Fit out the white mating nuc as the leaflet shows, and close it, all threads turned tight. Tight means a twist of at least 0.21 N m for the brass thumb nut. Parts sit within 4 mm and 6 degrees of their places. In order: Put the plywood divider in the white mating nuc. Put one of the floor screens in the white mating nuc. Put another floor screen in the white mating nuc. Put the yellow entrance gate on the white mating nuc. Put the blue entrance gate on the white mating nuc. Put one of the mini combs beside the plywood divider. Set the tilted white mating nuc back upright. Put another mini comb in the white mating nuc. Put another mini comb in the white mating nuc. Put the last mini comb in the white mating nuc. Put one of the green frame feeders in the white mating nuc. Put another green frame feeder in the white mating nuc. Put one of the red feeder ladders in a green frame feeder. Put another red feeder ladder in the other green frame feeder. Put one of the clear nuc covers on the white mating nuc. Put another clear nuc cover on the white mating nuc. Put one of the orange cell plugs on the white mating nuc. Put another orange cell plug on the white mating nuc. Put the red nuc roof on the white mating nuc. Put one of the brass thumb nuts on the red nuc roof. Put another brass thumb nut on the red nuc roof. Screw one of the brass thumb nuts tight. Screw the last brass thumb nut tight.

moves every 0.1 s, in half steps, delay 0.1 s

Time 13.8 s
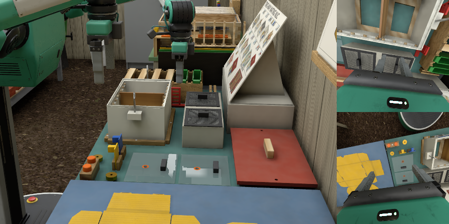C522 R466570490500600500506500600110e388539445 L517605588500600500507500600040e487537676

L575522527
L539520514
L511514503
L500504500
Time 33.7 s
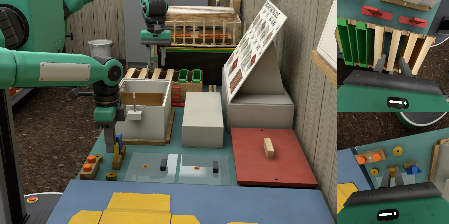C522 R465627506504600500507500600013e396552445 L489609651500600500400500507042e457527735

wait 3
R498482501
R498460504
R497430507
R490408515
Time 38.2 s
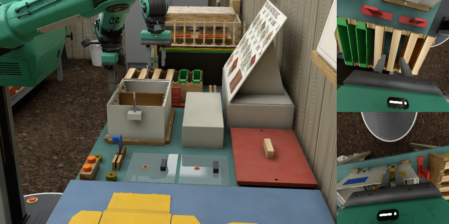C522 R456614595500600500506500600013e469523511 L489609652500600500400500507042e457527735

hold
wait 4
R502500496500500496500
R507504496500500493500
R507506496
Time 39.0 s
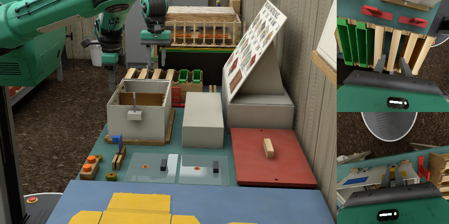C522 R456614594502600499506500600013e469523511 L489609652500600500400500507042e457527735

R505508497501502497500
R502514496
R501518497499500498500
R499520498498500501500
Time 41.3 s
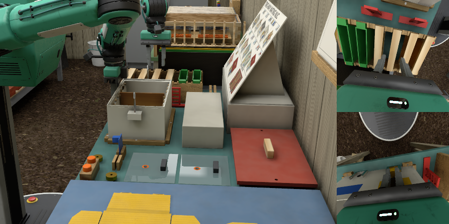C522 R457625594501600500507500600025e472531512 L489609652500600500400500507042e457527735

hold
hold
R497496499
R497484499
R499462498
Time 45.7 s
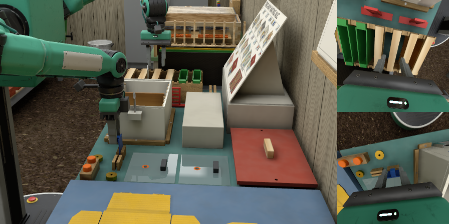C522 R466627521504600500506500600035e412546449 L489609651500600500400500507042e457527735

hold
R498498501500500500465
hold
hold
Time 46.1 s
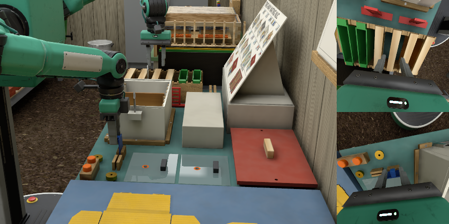C522 R466627521503600500506500600021e412546449 L489609651500600500400500507042e457527735

hold
hold
hold
R498482501
R498460501
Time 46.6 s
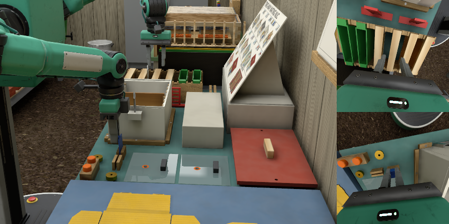C522 R466626521503600500506500600013e411546449 L489609651500600500400500507042e457527735

R499426503
R496398505
R491384512499502503500e492464502
R481386526e501456506
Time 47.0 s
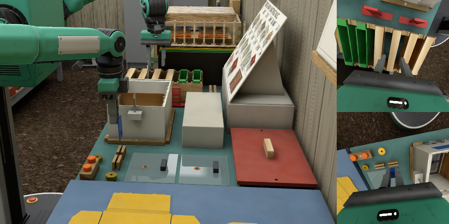C522 R465606522503600500507500600013e408541448 L489609651500600500400500507042e457527735

R463410555e523456514
R447438582501500502500e541450524
R445462601e566442539
R454470612500500504500e588430556
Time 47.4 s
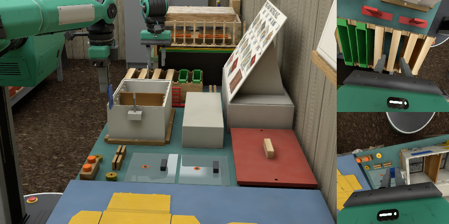C522 R456592537503600500507500600013e415531453 L489609651500600500400500507042e457527735

R474478619e606426578
R492492617e610436588
R500540589e597476575
R502588553504500502500e581518552
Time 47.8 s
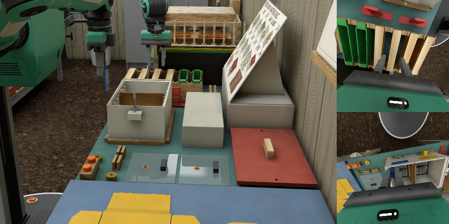C522 R453592559501600498507501600013e437518470 L489609652500600500400500507042e457527734

R499608522e561544531
R497600507e546548519
R497570502
R496536500
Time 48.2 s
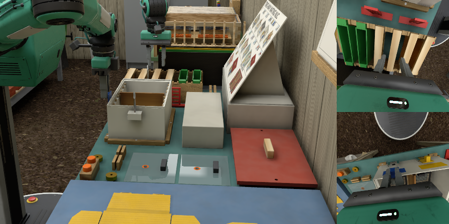C522 R454612562500600500507500600013e447526475 L489609651500600500400500507042e457526735

R496512500
R497502499
hold
hold
hold
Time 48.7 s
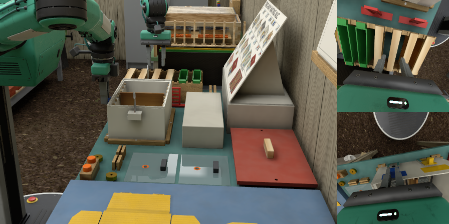C522 R454613562500600500507500600013e447528475 L489609652500600500400500507042e457526735

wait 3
R503502501498500497500
R504506500498498492500
R504508500
R502510499
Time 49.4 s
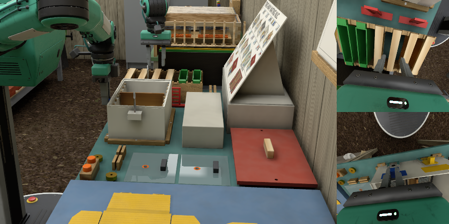C522 R455615562503600499506501600013e448528475 L489609652500600500400500507042e457526735

R500514500
R500518500
R500520500499500503500
R500522500500500504500
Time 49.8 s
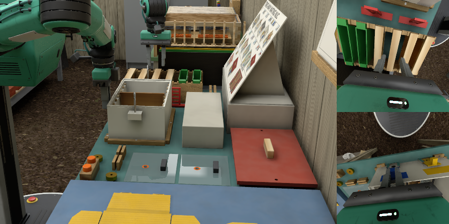C522 R455618562502600499506501600013e450530476 L489609652500600500400500507042e457526735

R498526501
R497528499501500502500
R497524499
R497516499e506506506
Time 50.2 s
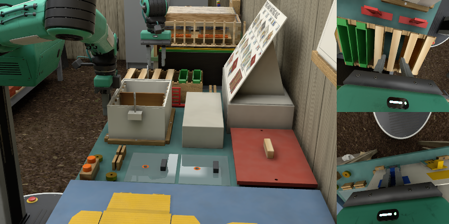C522 R455624562500600500506500600013e452534476 L489609652500600500400500507042e457526735

hold
hold
hold
L498512501500502500500
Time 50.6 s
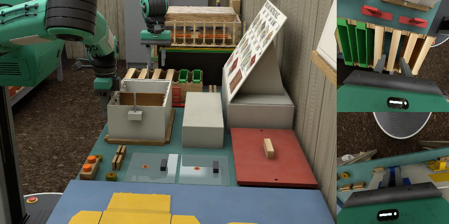C522 R455625562501600500506500600013e452534477 L489609652500600500400500507042e457527735

R498500501498500501515 L498526501
L498540501
R500498500500500500500 L498546501
L497538499
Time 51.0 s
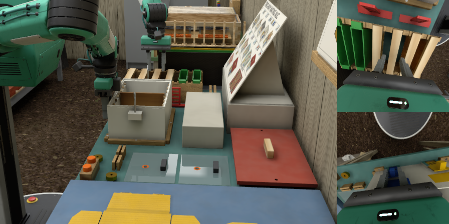C522 R455625562500600499507501600028e452534477 L489617652500600500400500508042e459530734

R497498499 L497522499
L497508499
hold
hold
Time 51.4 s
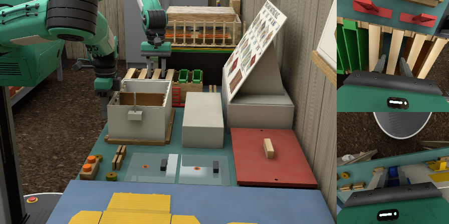C522 R455625562500600499506501600028e452534477 L489620652500600500400500508042e460532734

L498498501500500500476
hold
hold
hold
hold
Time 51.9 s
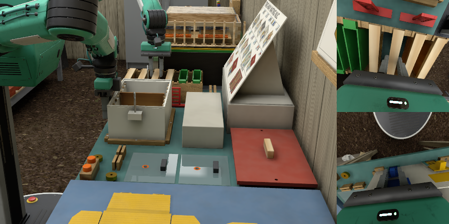C522 R455625562500600499506501600028e452534477 L489620652500600500400500508024e460532734

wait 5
R497498499
hold
hold
R499500498
hold
R497496499 L499494498
R497480499 L499478498
R498458501 L497456499e491480501
R499424498500502500500 L497420499e481464504
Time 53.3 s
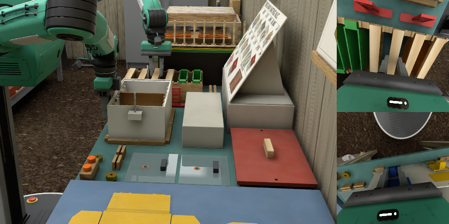C522 R455622561500600499506501600028e450531476 L490617652500600500400500508024e459530734

R500398493500504500506 L497388499500502500500e473456509
R502388476500510500500 L498370497500512500500e471452506
R503404451500520500500 L498370492500524500500e477454497
R512460420500538500500 L496376467500538500500e495454477
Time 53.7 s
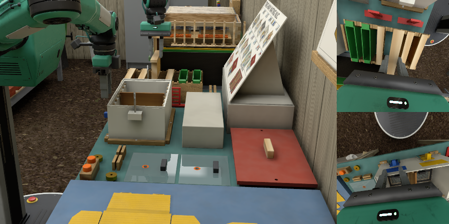C522 R455602558500600499512501599034e437522469 L489594652500600500401500514024e453520736

R525518398500556500500 L494390440500548500500e517454455
R540546392499570503500 L492424406501556502500e541458428
R552546401498576501500 L488456383500562500500e557466405
R561542412497578499500 L486484373500566500500e564480393
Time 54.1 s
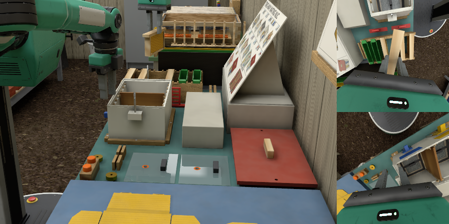C522 R462604538499600500552500586034e421532456 L488574637500600500412499548024e460511722

R564538421497578499500 L485498371499568498500e565492388
R570534427497578499500 L485504371499570498500e562502385
R577534427499578498500e502536492 L485506371497570499500e554508381
R585534428499576498500 L485506371498566501500e547512378
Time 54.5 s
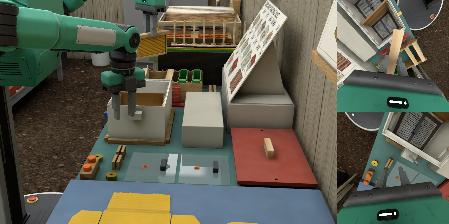C522 R476612521499600500590501544034e418538452 L485574609500600501447500585024e472510697

R589534427499572498500 L487508370500562500500e539516376
R587532435497556499500 L487516375499558498500e532524375
R577534446497538499500 L487532382499552498500e526532381
R550528467499520498500 L488554407497540499500e522540402
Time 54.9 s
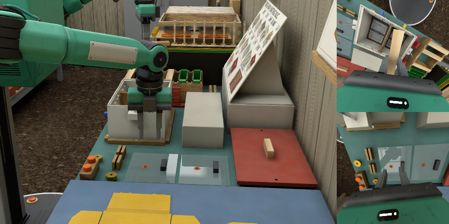C522 R495620506498600501600502499034e424541454 L483577581500600501490499599024e479514671

R524518485 L491572435497528499500
R506506499 L495562468499516498500
R500500504 L498536492
L499514503
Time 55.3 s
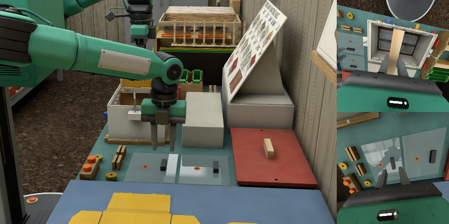C522 R500624503499600501600501493034e425542455 L481589569500600501508499600024e482521661

hold
hold
hold
hold
hold
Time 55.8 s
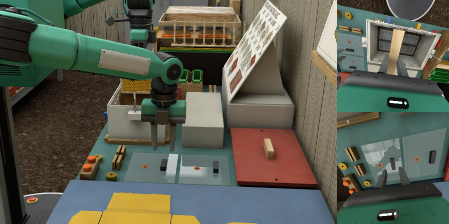C522 R500624503499600501600501493034e425542455 L481591569500600500508500600024e482521661

R499496505 L499498505
hold
hold
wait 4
L494508501
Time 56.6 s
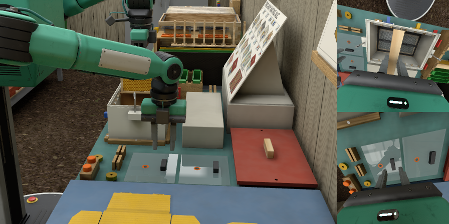C522 R500624503499600501600501493034e426542455 L481591569500600500508500600024e482521662

L491522501501500497500
L492542502500500496500
L497558502500500493500
L498564504499500491500
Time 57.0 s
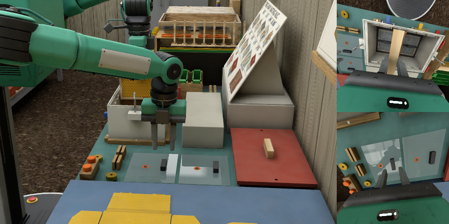C522 R500624503499600501600501493034e426542455 L481599569503600501507499600024e483525660

L499560503e505520485
L499544503498500497500e504516491
L497530502
L492516502
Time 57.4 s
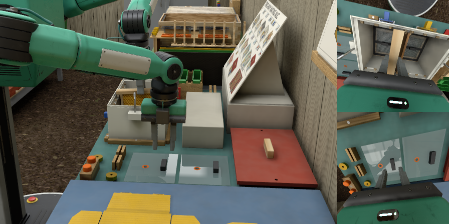C522 R500624503499600501600501493034e426542455 L481610569506600500508499600024e484528659

L490506503
L492506502501500506500
L495510503502500511500
L497514502501500509500
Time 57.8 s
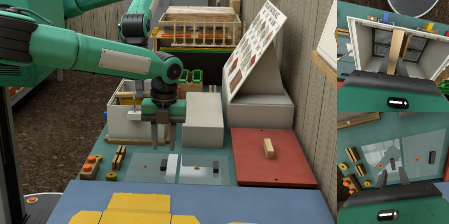C522 R500624503499600501600501493034e426542455 L480612569503600501508499600024e485530658

L499512503500500504500
L499508503
L501504502
hold
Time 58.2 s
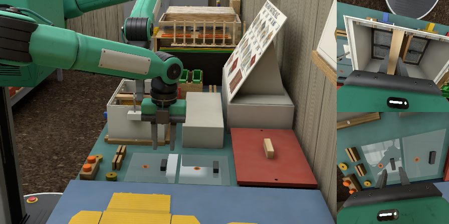C522 R500624503499600501600501493034e425542455 L480614569501600501508499600024e485532658

hold
hold
L497498502500498500510
L497498502500498500504
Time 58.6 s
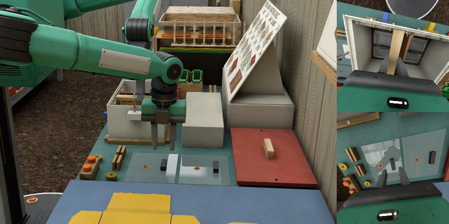C522 R500624503499600501600501493034e425542455 L480614569500600501507499600032e485532658

L498496504500500500500
L499482505
L496464509500496500514
L486450534500480500500
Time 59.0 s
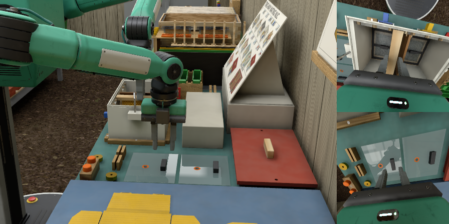C522 R500624503499600501600501493034e426542455 L480611570500600500506500600028e485531659

L473448568500464500500
L458470608501448502500e487456587
L452496632502436503500
L450522649504428507500
